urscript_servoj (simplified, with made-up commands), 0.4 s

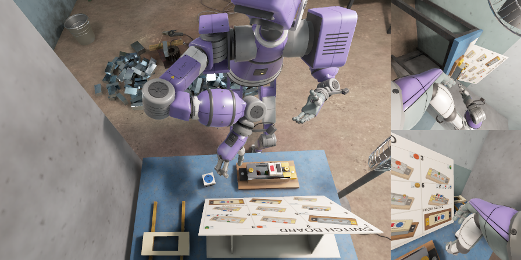R joints 130 37 -109 134 53 -109 151, 464 -148 966, 29 2 -96, 59 -79 16, 54, tips 15 13 124, 24 81 126, 6 82 125, -10 40 66. L joints -37 14 17 130 -38 58 -143, 214 158 951, 34 -63 70, -69 34 64, 96, tips 15 12 123, 21 -106 124, 4 -106 125, -13 -107 122. Torso joints 400. Base. Camera 758 -184 1732, -51 -10 -86, -1 99 -12
right: servoj([2.2705, 0.6505, -1.8971, 2.3463, 0.9337, -1.9043, 2.6372])
right: rq_move(113)
right: set_thumb([0.015, 0.013, 0.124])
right: set_index([0.024, 0.081, 0.126])
right: set_middle([0.006, 0.082, 0.125])
right: set_ring([-0.010, 0.040, 0.066])
left: servoj([-0.6411, 0.2499, 0.2943, 2.2754, -0.6684, 1.0072, -2.4984])
left: rq_move(0)
left: set_thumb([0.015, 0.012, 0.123])
left: set_index([0.021, -0.106, 0.124])
left: set_middle([0.004, -0.106, 0.125])
left: set_ring([-0.013, -0.107, 0.122])
set_torso([0.400])
set_base([0.000, 0.000, 0.0000])

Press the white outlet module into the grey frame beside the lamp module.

right: servoj([2.2996, 0.7477, -1.9498, 2.1231, 1.2013, -1.8490, 2.6240])
right: set_thumb([0.015, 0.012, 0.124])
right: set_middle([0.006, 0.081, 0.125])
left: servoj([-0.6388, 0.2497, 0.2921, 2.2683, -0.6690, 1.0094, -2.5001])
set_torso([0.402])
set_base([0.000, 0.000, 0.0001])
